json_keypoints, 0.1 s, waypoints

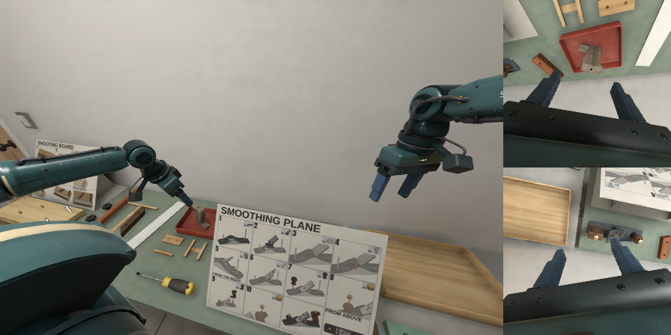R 546 -96 329, 0 -1 -100, -62 78 0, 71. L 371 469 207, 34 -6 -94, 17 99 0, 78. Base. Camera 107 44 598, 74 42 -53, 49 -87 0
{"right": {"points": [546.7, -95.3, 449.1, 574.4, -132.0, 329.3, 517.9, -61.0, 328.9]}, "left": {"points": [330.7, 475.7, 319.9, 379.6, 517.3, 207.2, 363.0, 420.2, 207.2]}, "base": [0.0, 0.0, 0.000]}

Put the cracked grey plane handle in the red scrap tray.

{"right": {"points": [546.6, -95.3, 449.0, 574.5, -131.9, 329.3, 518.1, -60.8, 328.8]}, "left": {"points": [323.7, 473.0, 332.2, 371.7, 516.5, 219.7, 355.6, 418.5, 218.7]}, "base": [-0.6, -0.1, 0.000]}
